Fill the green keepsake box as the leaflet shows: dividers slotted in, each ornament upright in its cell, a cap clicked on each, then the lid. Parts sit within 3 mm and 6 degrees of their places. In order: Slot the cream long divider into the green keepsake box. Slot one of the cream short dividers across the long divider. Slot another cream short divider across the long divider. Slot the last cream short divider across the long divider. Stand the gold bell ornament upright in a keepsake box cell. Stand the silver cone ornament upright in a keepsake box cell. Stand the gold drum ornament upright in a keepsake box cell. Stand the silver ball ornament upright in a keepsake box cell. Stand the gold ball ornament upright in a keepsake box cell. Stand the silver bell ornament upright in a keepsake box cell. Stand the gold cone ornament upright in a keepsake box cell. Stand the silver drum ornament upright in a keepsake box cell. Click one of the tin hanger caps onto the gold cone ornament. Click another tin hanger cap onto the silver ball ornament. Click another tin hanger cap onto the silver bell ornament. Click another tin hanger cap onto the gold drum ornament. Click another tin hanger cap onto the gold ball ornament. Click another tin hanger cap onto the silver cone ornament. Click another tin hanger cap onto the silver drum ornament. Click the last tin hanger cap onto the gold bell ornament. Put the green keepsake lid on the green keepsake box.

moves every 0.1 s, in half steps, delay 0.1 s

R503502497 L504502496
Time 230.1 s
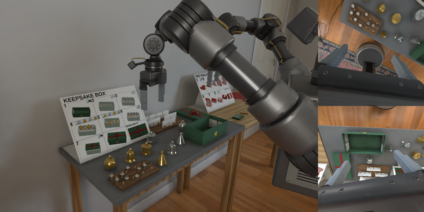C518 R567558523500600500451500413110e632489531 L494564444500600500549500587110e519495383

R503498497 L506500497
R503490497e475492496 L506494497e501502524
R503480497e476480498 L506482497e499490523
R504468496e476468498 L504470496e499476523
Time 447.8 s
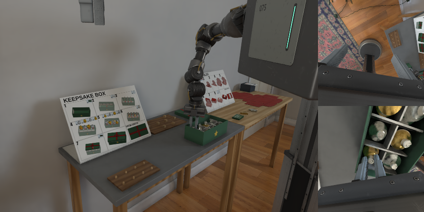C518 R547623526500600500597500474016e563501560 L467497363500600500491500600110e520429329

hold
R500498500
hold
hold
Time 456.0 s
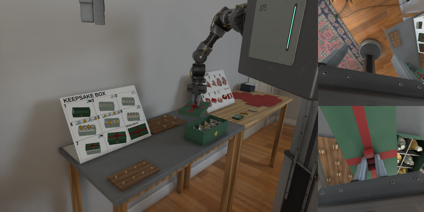C518 R556604571500600500590500456019e586480563 L467497363500600500491500600110e520429329

R496500457499538501500
R496500460499536501500
R497500470500526500500
R498500480500516500500
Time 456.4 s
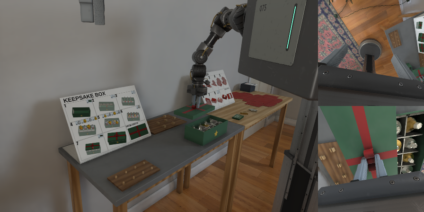C518 R555604564499600500577500436019e586480563 L467497363500600500491500600110e520429329

R499498490500508500500
hold
hold
hold
R506500489499500499500
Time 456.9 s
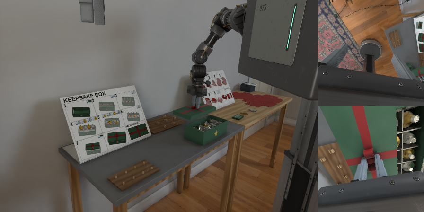C518 R555604561500600500571500430019e586480563 L467497363500600500491500600110e520429329

R516500474e511502500
R533500447496500498500
R545498428494502497500
R555500415493502496500
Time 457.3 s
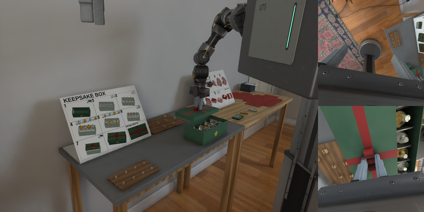C518 R559605554501600498571498430019e588480563 L467497363500600500491500600110e520429329

R552502418492500497500
R539510439492500497500
R522518462
R510524482
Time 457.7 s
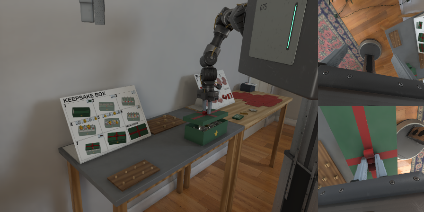C518 R568606540503600494571493430019e588480563 L467497363500600500491500600110e520429329

R503522492
R500514492
R500504486
R502502487503500500500
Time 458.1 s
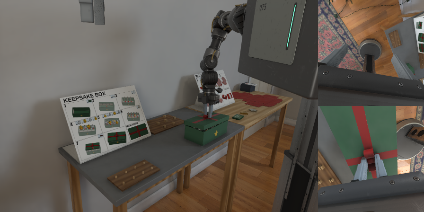C518 R568610538503600493571493430019e584483564 L467497363500600500491500600110e520429329

R502504490507500502500
R502512493510500502500
R500516494511500503500
R502518496510500505500
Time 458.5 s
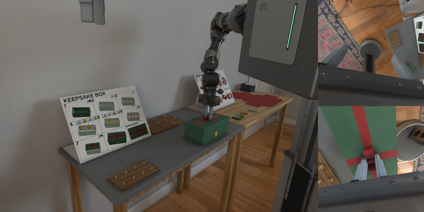C518 R569611536502600499571497430019e582485564 L467497363500600500491500600110e520429329

R500518497507500504500
R501518499
R500516500
R500510500
